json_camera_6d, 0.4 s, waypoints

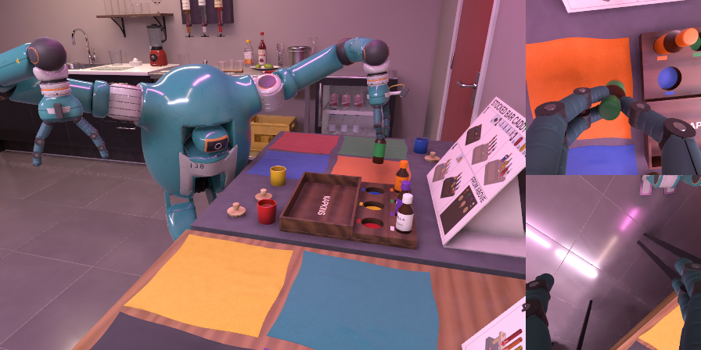R -463 -48 908, 2 92 38, 93 -16 33, 126, tips 0 -75 146, 12 74 147, -12 74 147. L 357 -126 1130, 17 93 31, -44 35 -83, 10, tips 0 14 145, 12 -13 147, -12 -14 146. Base. Camera 485, -2 -92 -38
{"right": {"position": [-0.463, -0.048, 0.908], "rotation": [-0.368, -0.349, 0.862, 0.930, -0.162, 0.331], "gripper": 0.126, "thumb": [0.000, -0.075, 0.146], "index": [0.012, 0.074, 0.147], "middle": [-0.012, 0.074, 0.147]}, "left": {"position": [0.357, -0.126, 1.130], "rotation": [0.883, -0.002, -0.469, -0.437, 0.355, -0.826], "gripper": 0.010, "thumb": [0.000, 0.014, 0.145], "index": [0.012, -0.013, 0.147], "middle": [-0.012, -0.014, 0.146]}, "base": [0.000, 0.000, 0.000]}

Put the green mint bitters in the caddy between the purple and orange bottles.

{"right": {"position": [-0.463, -0.047, 0.908], "rotation": [-0.368, -0.349, 0.862, 0.930, -0.163, 0.330], "gripper": 0.126, "thumb": [0.000, -0.075, 0.146], "index": [0.012, 0.074, 0.147], "middle": [-0.012, 0.074, 0.147]}, "left": {"position": [0.312, -0.075, 1.022], "rotation": [0.767, 0.067, -0.638, -0.624, 0.310, -0.717], "gripper": 0.000, "thumb": [0.000, 0.000, 0.139], "index": [0.012, 0.001, 0.142], "middle": [-0.012, -0.001, 0.141]}, "base": [0.000, 0.000, 0.000]}
